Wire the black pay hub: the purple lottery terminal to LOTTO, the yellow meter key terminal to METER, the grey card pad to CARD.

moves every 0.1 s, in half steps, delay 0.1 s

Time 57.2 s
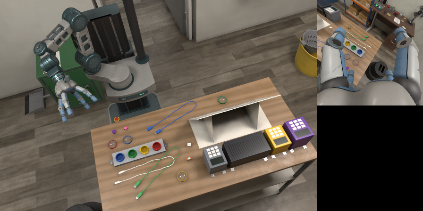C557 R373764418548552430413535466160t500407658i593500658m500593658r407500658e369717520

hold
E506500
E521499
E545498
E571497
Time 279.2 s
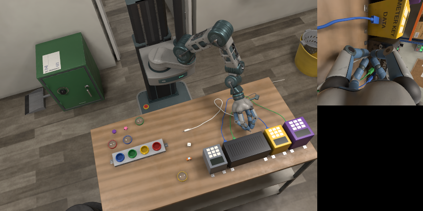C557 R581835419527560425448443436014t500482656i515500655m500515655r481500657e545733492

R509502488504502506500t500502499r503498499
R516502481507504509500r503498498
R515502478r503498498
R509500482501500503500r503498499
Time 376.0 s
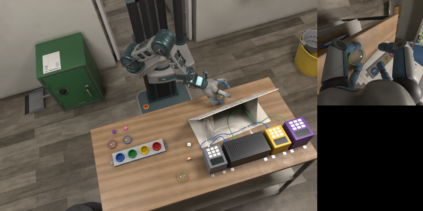C557 R556839477575567501548447430070t500453658i544500657m500543656r454500657e478731483

Rt500504499m500499500
Rt500505499i497500499m500497499r507500498
Rr508500498
Rm500497500
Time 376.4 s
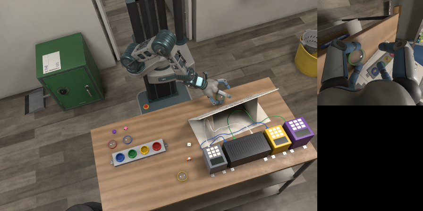C557 R556840477575567501548447430069t500454657i543500656m500542656r454500657e478732483

R500502500t500502499m500499500r504500499
R500504500t500499500i501500500m500501500r499500500
Rt500498500i504500500m500504500r497500500
Rt500496500i506500500m500506500r496500500
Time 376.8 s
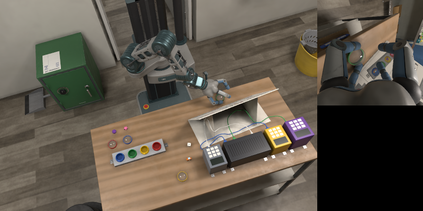C557 R556840477575567501548447430069t500453657i543500656m500541656r453500657e478732483

Rt500491500i510500501m500512501r491500500
R499498502t500490500i509500501m500511501r490500500
R499496502t500490500i507500501r490500500
R497494501t500492501r492500501
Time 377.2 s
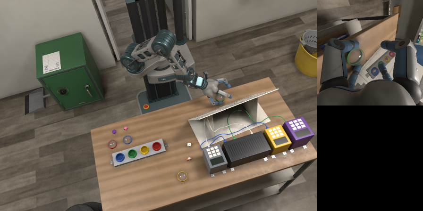C557 R556839477575566501547447430087t500446657i553500657m500552657r446500657e478732483

R498488499t500494501r494500501
R498480499m500502500
R500466500t500501500r502500500
R499456504t500504500r504500500
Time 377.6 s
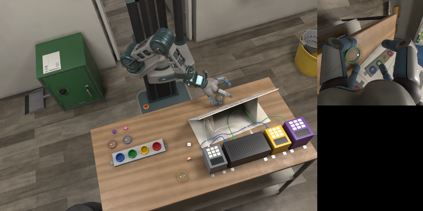C557 R556836477575567501548447430096t500440658i555500657m500555657r440500658e476730483

R490444505500502500500t500504500
R471436508500506500500t500503500
R449432510501512498500
R427434510501516498500
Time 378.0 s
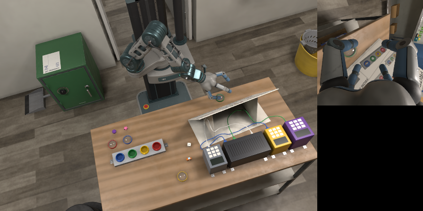C557 R552824478575566499545447428093t500444658i555500657m500556657r444500658e468722488

R411440508501520498500
R403446507501520498500
R401450506499520497500
R402452505499522497500e396478595
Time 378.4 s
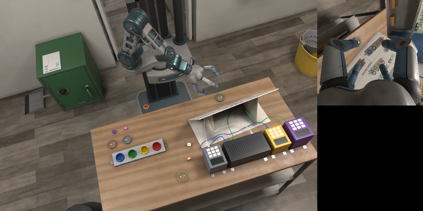C557 R533811479575565488534447422092t500444658i555500657m500556657r444500658e448712500

R403454505500520500500e408486610
R409454507500518500500e429490616
R423462504500514500500e454494607
R439470502501510498500e478498588
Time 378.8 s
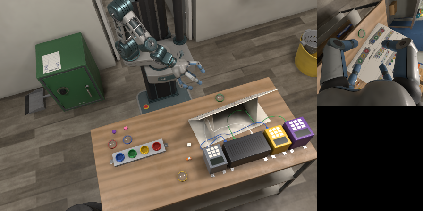C557 R514802480573564477522446419092t500444658i555500657m500556657r444500658e428708522

R459480501e492500559
R481492499500502500500
hold
R501500498
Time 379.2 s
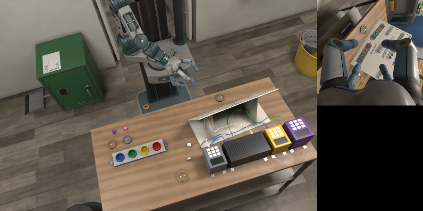C557 R506798480573564474519446418092t500444658i555500657m500556657r444500658e425708535

hold
hold
hold
hold
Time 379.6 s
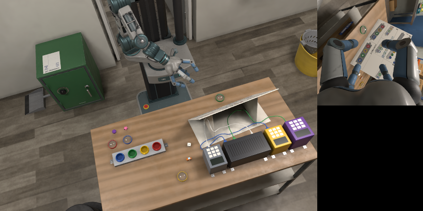C557 R506798480573564475519446418092t500444658i555500657m500556657r444500658e425708535

hold
hold
hold
hold
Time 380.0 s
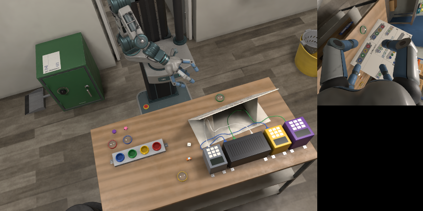C557 R506798480573564475519446418092t500444658i555500657m500556657r444500658e425708535

done
